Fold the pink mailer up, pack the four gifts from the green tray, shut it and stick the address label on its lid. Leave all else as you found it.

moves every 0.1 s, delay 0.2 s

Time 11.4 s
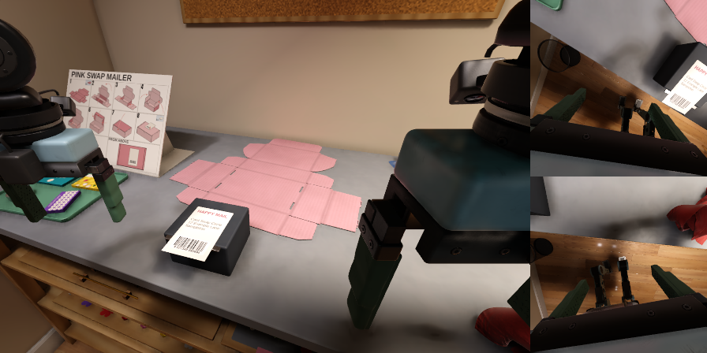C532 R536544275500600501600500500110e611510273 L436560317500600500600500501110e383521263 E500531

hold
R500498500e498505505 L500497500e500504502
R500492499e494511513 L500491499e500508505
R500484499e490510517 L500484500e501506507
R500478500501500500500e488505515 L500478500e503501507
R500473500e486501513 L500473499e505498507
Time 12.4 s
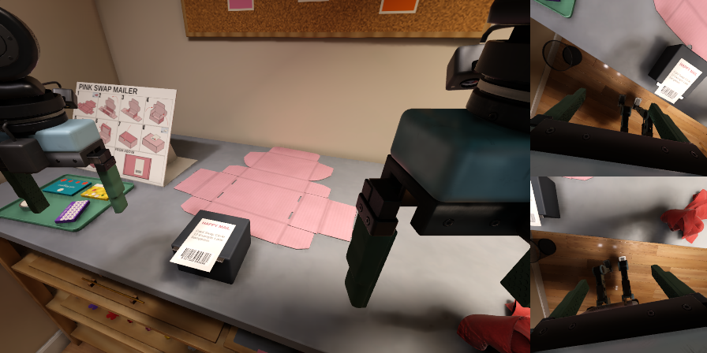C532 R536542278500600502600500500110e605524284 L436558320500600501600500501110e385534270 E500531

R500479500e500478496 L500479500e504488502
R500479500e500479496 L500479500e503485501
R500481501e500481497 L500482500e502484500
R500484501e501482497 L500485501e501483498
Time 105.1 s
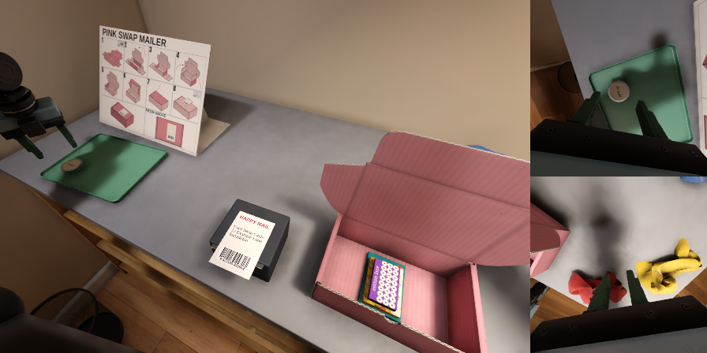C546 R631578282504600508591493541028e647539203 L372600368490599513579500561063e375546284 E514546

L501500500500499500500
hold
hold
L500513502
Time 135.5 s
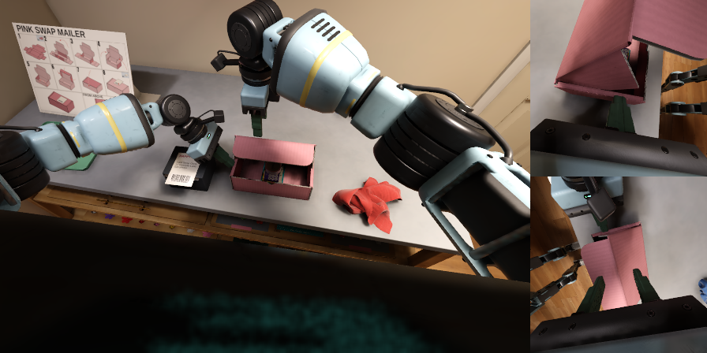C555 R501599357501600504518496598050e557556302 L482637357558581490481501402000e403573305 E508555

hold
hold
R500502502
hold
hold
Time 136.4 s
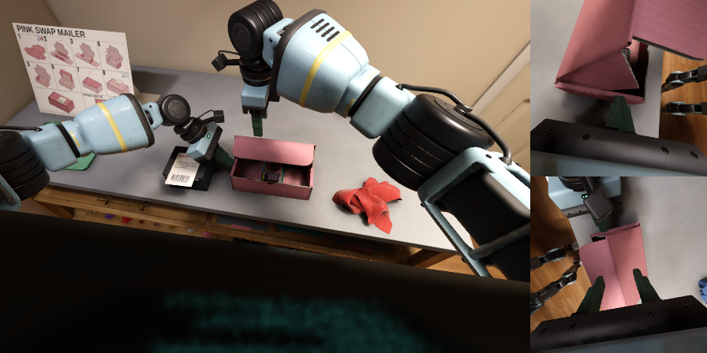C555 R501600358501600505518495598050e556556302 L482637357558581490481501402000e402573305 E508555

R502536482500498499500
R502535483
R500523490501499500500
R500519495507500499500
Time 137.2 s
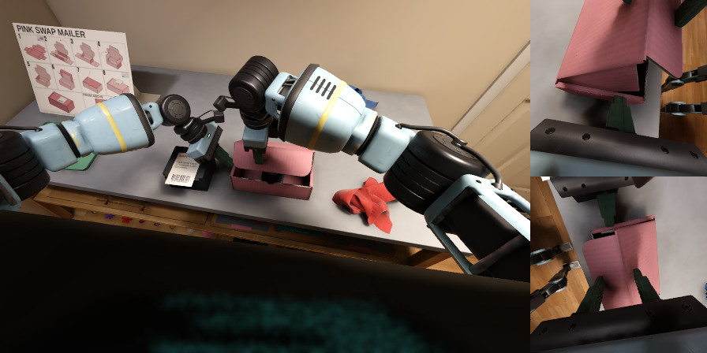C555 R501616351503598518516482597051e565569300 L482637357558581490481501402000e402573305 E508555

R501514508505500499500
R501514506505500499500
R501514503506500499500
R500515500508500499500
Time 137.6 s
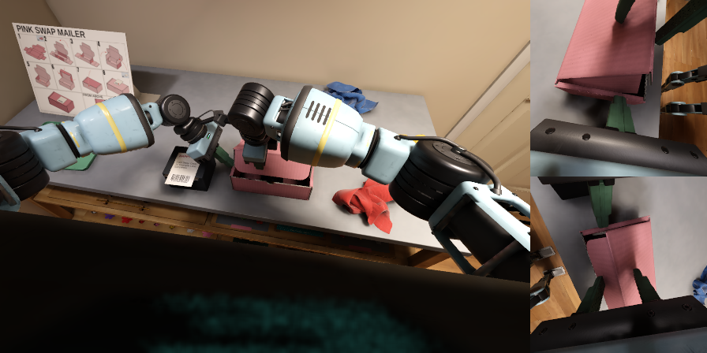C555 R502622352506595531516469594051e567572299 L482637357558581490482501402000e402573305 E508555

R500515498508500498500
R500516497506500499500
R500516495501500499516
R499513493493500501500
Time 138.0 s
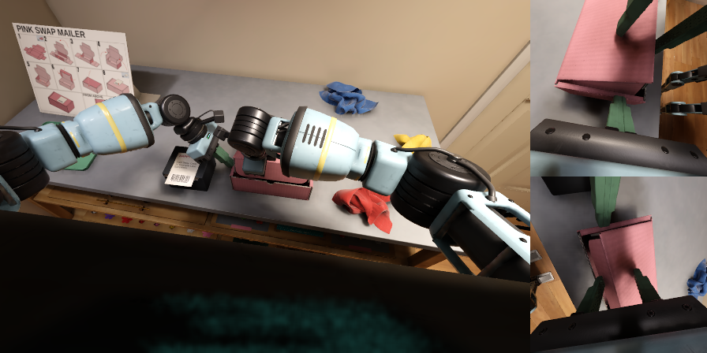C555 R501628352507591541515458590051e569576298 L482637357558581490482501402000e402573305 E508555

R498508491487500502500 L499505498
R498508492485500502500 L498486497499499502500
R499511493485500502500 L495467495501498503510
R499511495489500502500 L487467491511495505509
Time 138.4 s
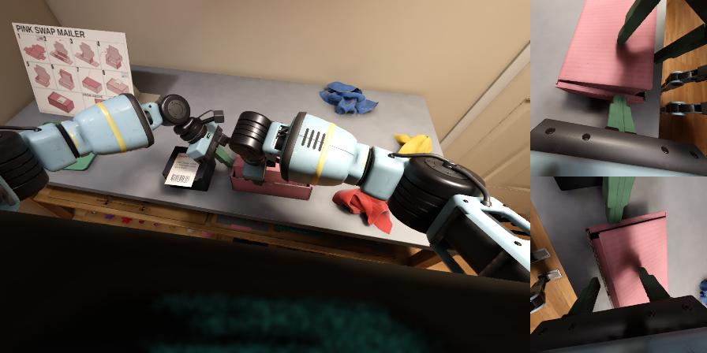C555 R501632348506595531516468593068e568578297 L481637356557581489482500402000e402573305 E508555

R499511497493500501500 L479485484519493508500e461477478
R499511498496500500500 L476496481523492509509e462478475
R500507499 L476498482523492509500e468480476
R500505499 L476502482521493508500e474490475
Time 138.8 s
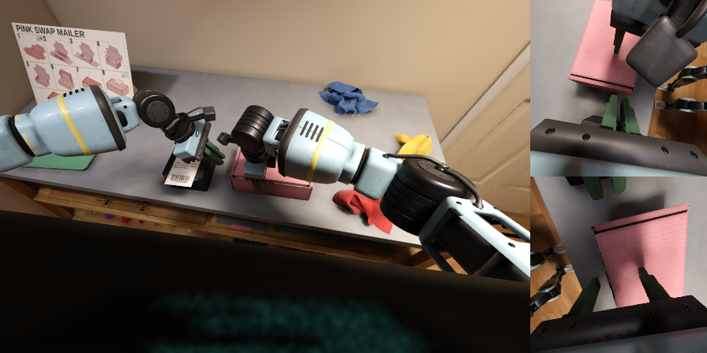C555 R501636347504598519516481597068e566579296 L475626351550586510489518402008e391565300 E508555

R500504499 L476503482521494508500e477500474
R500504499499500500493 L476503482521494508509e480508473
R503499501 L476503481521493508500e483516471
R507489504 L475501481523493508500e485519468
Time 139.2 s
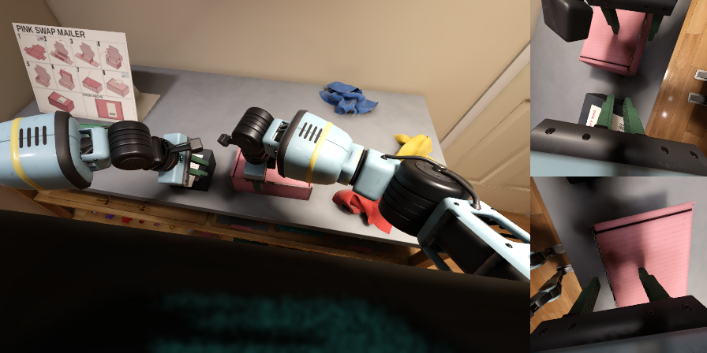C555 R501638347504598518516481597068e565579296 L465626343537583543495548412024e378560289 E508555

R510483505500500501500 L474501480523493509500e487519468
R513482506500500501475 L474500480523493509504
R527482514500500502500 L475499481522493508500
R544482524501500503464 L478499483520494507500
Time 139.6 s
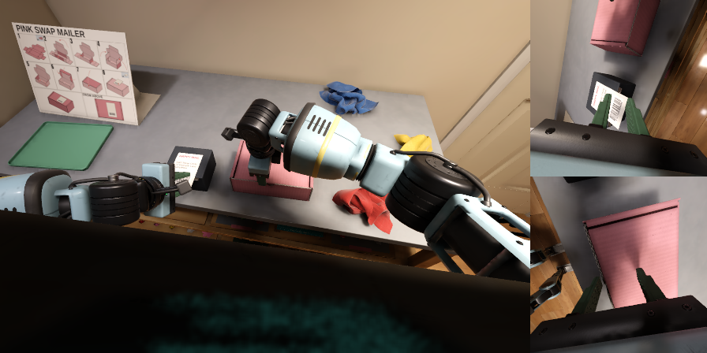C555 R504633348503598518516482597054e568578297 L454627335522568570496573431030e372567276 E508555

R554482529502500503500 L487499489513496505500
R554483529502500503478e537487499 L496500496
R544486523502500502500e528488498
R531490516501500501500e518492498
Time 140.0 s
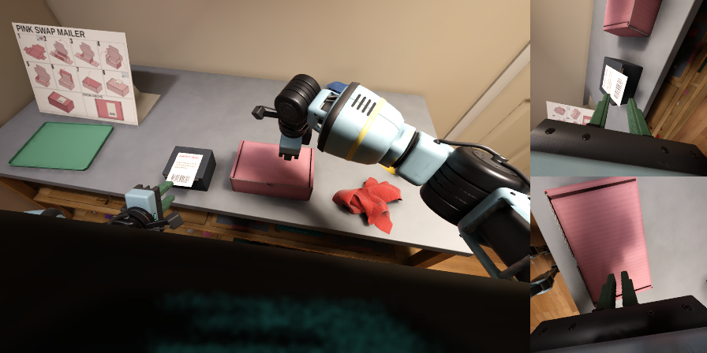C555 R523625358499598520517480597004e581574297 L446626328511551586494586450030e369571268 E508555

R515495508501500501500
hold
R500500501500500500500
hold
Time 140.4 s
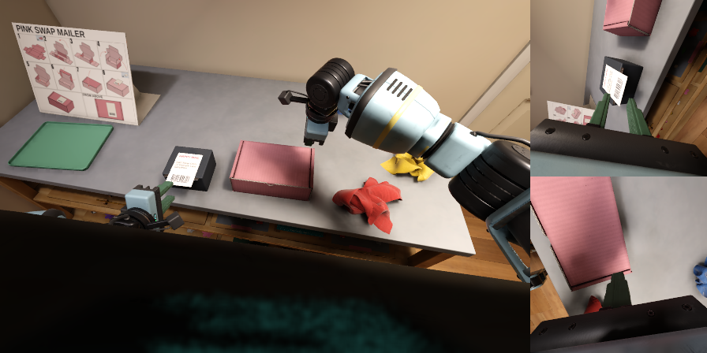C555 R534621364497598522518479596000e590570296 L446627328511551586494586450030e369571268 E508555

hold
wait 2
R500501499
R500500498
R500500499
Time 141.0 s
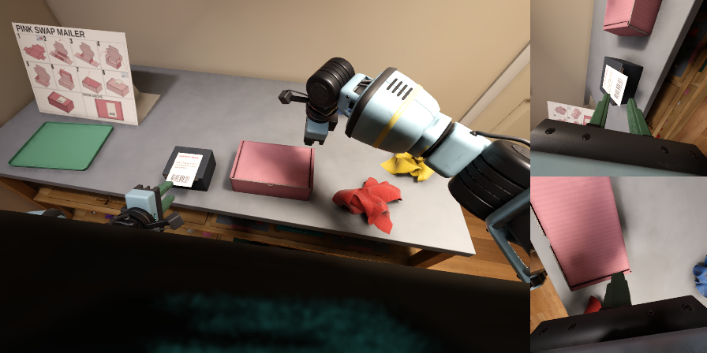C555 R534621364497598522518479596000e589570296 L446626328511551586494586450030e369571268 E508555

L501501499501500500500
hold
hold
R500501499 L499508508502500500500
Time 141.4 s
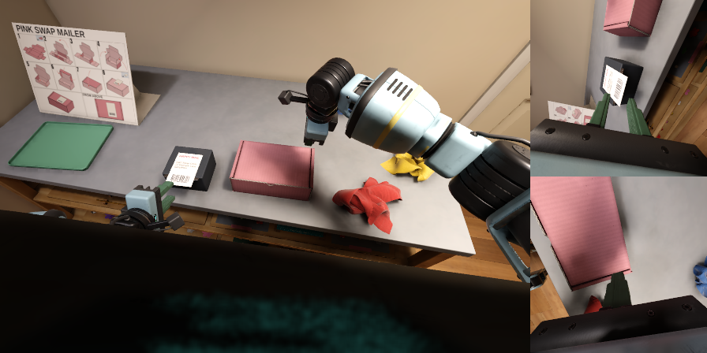C555 R534621364497598522518479596000e590570296 L447627328511550586494587451030e370572268 E508555

R499501498 L498515516505501500497
R500501498 L499517522506501499500
L501515525505500499500
L502510522
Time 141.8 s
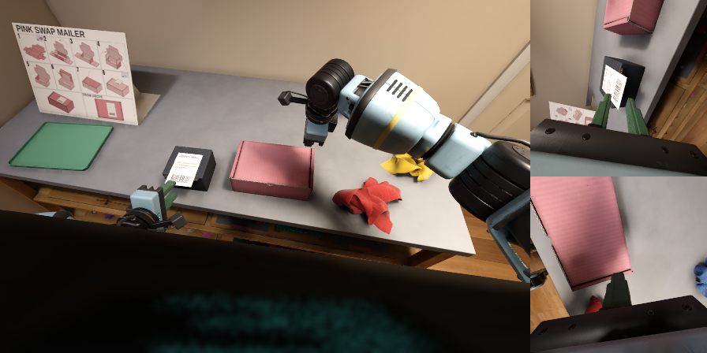C555 R534621364497598522517479596000e590571296 L446631333511546588494589455027e371574269 E508555

L501504516501500500473
L501501508
hold
hold
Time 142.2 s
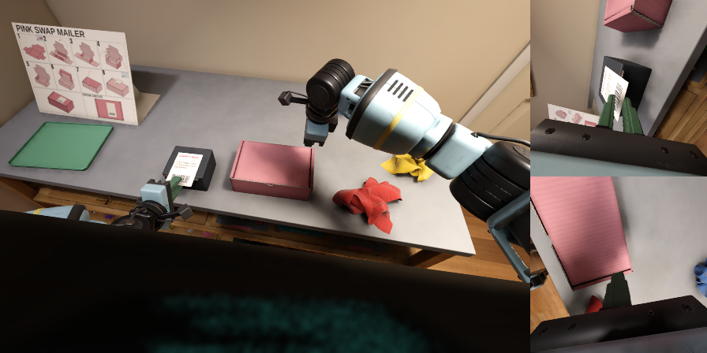C555 R534621363497598522518479596000e590571296 L447635340511543590495590457007e373577271 E508555

L500503501
L499496497
L500485492
L505468486
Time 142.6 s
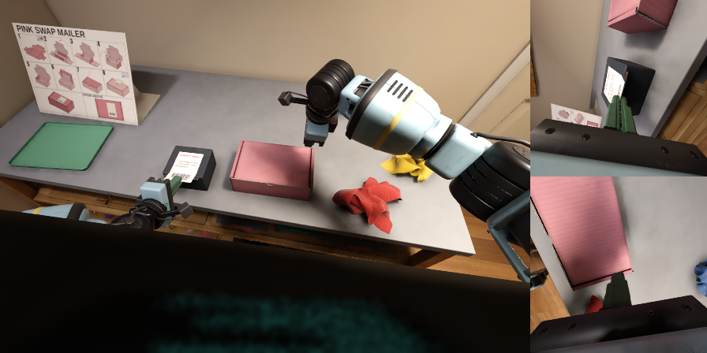C555 R534621363497598522518479596000e590571296 L447633341512541590495591459000e373577271 E508555

L516457484e498489505
L536467494501501500500e516510521
L555484506502501500500e536532535
R500502501 L564495513502501500500e550541540
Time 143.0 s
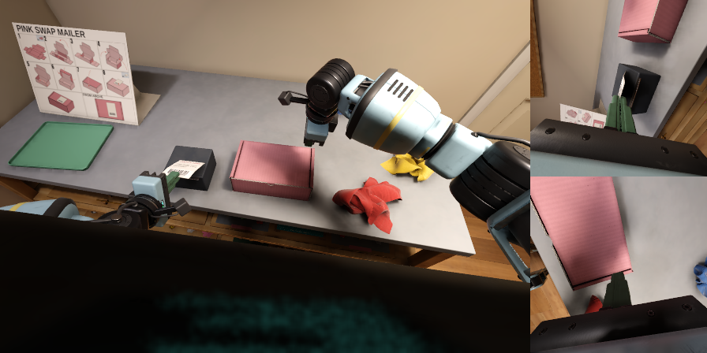C555 R534621364497598522518479596000e590571297 L454618337512542590495591459000e374575275 E508555

L565497514503501500500e556536537
L565498513e560531533
L565498513502501500500e561525528
L564499513502501500500e562520524
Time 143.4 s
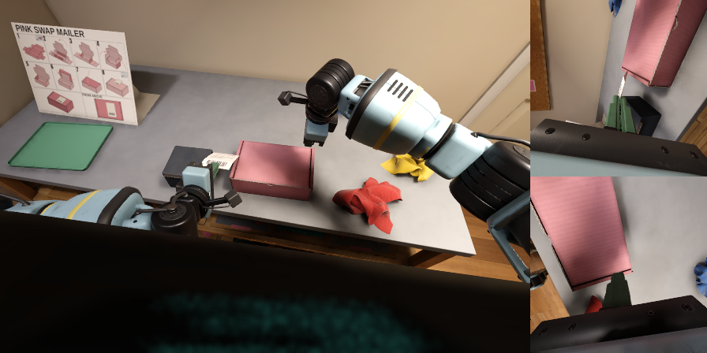C555 R534621364497598522518479596000e590571296 L482616342513539591494592462000e397591290 E508555

L563498513503501499500e561515520
L559498512e557510515
L550498510502501500500e549505510
L530498505
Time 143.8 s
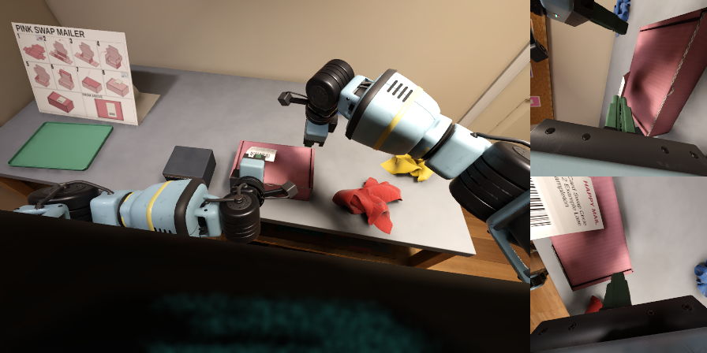C555 R534621363497598522518479596000e590571296 L505616347514536592494593465000e417597297 E508555

L510500501
hold
hold
hold
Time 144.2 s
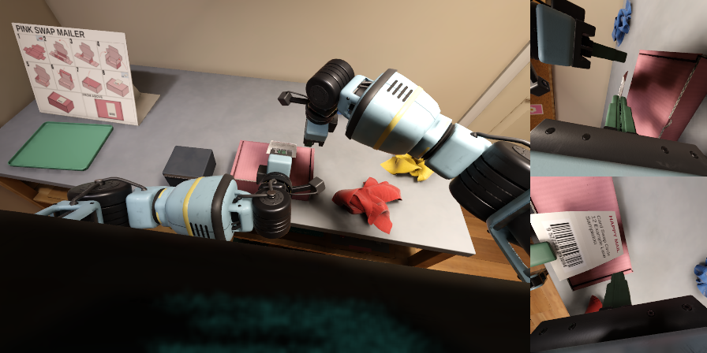C555 R534621363497598522518479596000e590571296 L516615349514535593494594466000e431598300 E508555

hold
hold
R501499500
hold
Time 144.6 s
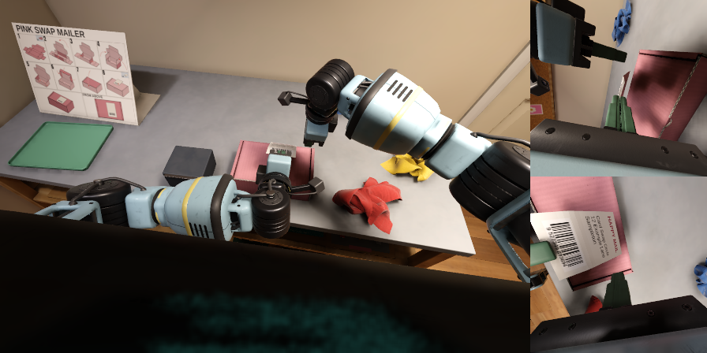C555 R534621363497598522518479596000e590571296 L516615349515535593494594466000e431598300 E508555

hold
hold
R488505502 L500514502501500499500
R475510505500499500500 L500527503502500499500
R467513506 L499531499503500499500
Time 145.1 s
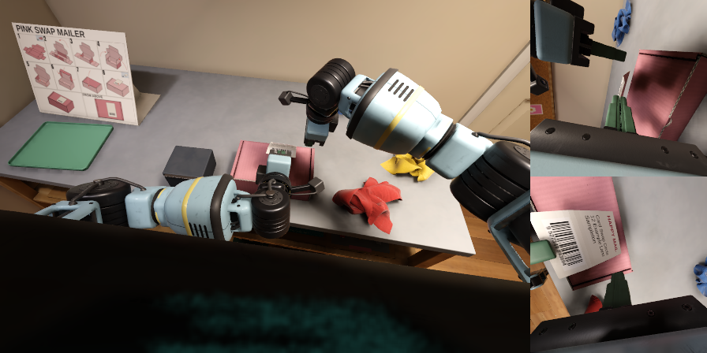C555 R534621363497598522518479596000e590571296 L516615349515535593494594466000e431598300 E508555

R467514506 L499525495504500499500
R472521504 L499523492505500500500e501508492
R480527503500500501500 L500519493505500500500
R490522501 L500510497
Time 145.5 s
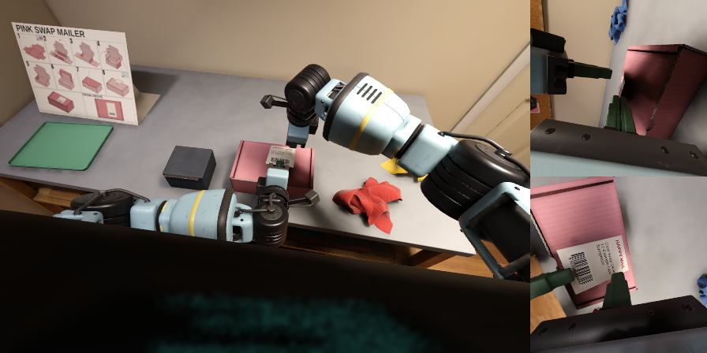C555 R522626366497598521517479596000e578572298 L516627348515530594496595470000e431603296 E508555

R498513501 L500503499
R501510501 L500500500
R500513500 L500500500500500500510
R500510499 L500499500500500500509
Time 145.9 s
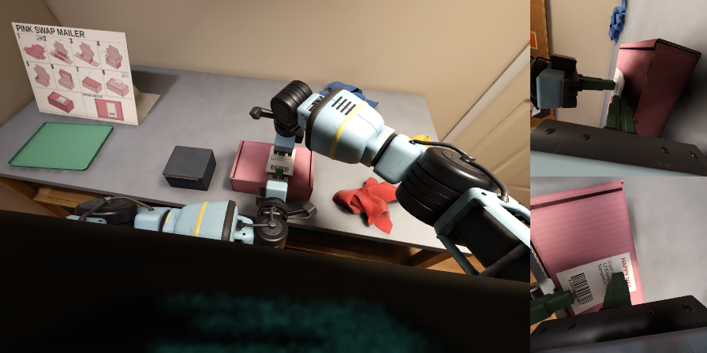C555 R517635366496598521517480596000e571575298 L516632347515526595496597474000e431605294 E508555

L499498497499500500510
L498495486493500501500
L492492477486500502518
L475488485477499502500
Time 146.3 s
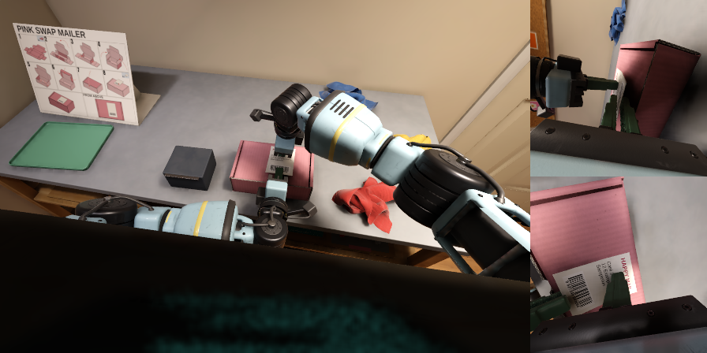C555 R517636367497598522517479596000e571576298 L516631346515528595495596473012e431605294 E508555

R500508499 L456485499471498502515e461479510
R499498499 L447480508473497501500e454472510
R499489497 L445479511479497500512e453471504
R497491483 L445477514483496499500e454470500
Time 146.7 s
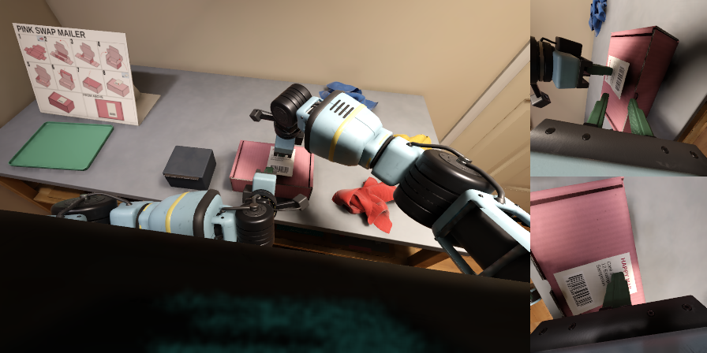C555 R517636367497597522517479596000e571576298 L505627340513555583493584446041e421601296 E508555

R495502468 L445477514485496499511e456468497
R497515473 L446479513485496500500
R499516490 L446478514485496500511
R500512499 L446479514485496499500
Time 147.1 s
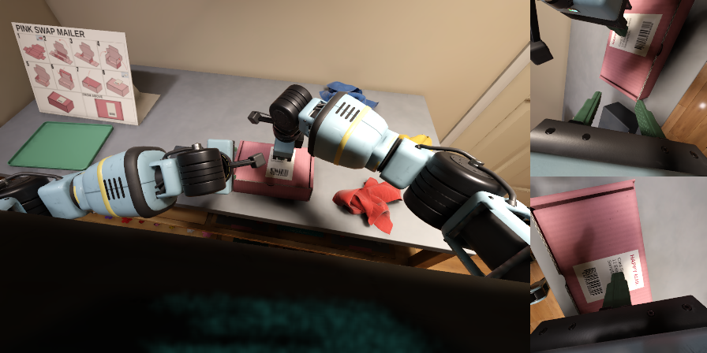C555 R516634359496598521517480596000e576578296 L482618345510575565497566425064e401588296 E508555

R500510499 L447481513486497499505
R500499499 L458484511488497500500
R500488497e504492503 L471488508492498500500
R498490484e510496500 L485492504496499500500
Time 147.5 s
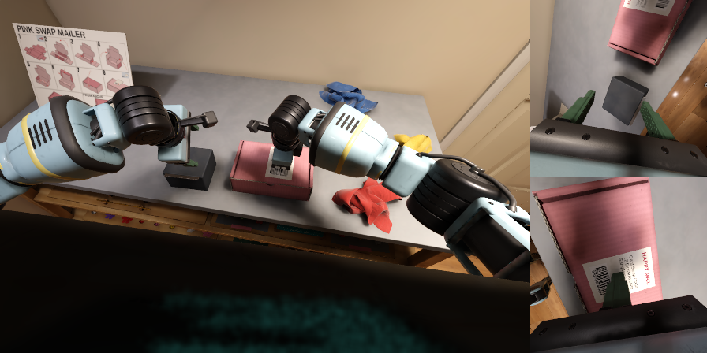C555 R515636358496597522517478596000e577579296 L459609351508587548501548413080e386575292 E508555

R495501469 L495496501
R496516472
R499517490
R500512500
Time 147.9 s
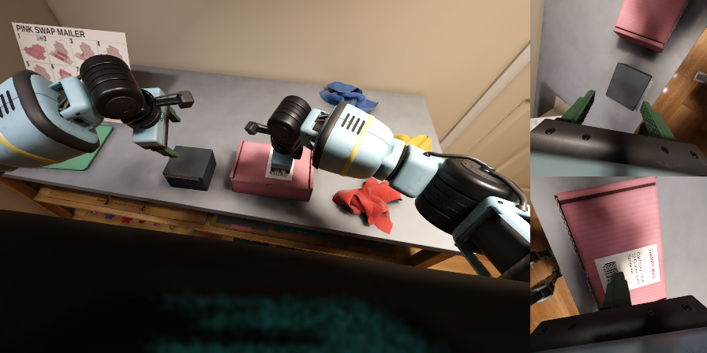C555 R514634350496598522517479596000e581579295 L451605353507591541503541409080e383571290 E508555

R500510500
R500500500
R501486500499500500510
R508469499500501500509
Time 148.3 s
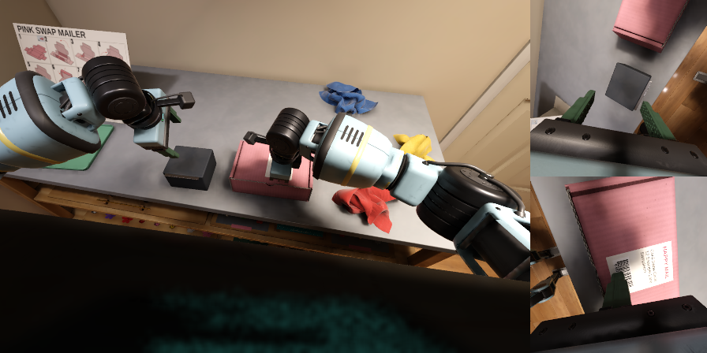C555 R514637348496597522517479596000e581581294 L451606353507591542503542409080e383571291 E508555

R518457496500502500529
R533461491499503499500
R545469488498505499540 L500501500
R552474487498506499527
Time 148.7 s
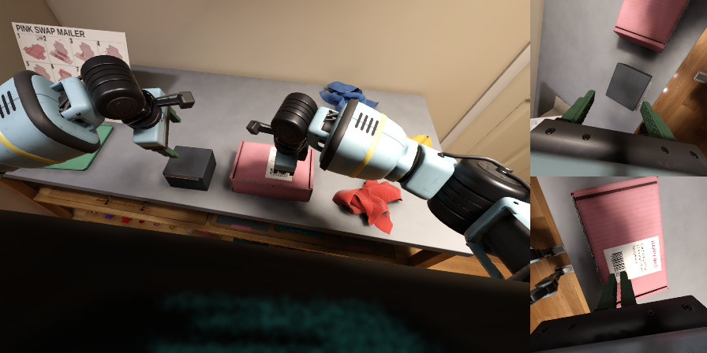C555 R518625347497598522518479596009e586577295 L451605353507591542503542409080e383571290 E508555

R553474486498506499533e544486486
R553474486497506499500
R551475487497506499516
R541480489498505499500
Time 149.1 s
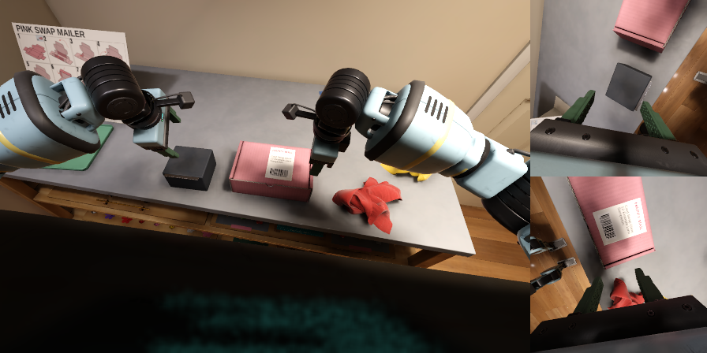C555 R538612341500598520526481595064e604572290 L451605353507591542503542409080e383571290 E508555

R529487492499503499500
R515493496
R505498499
hold
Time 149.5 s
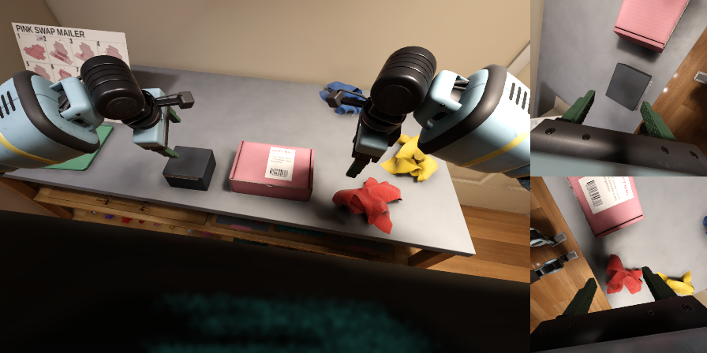C555 R556604337502598518532483593080e617567283 L451605353507591542503542409080e383571290 E508555

hold
hold
hold
hold
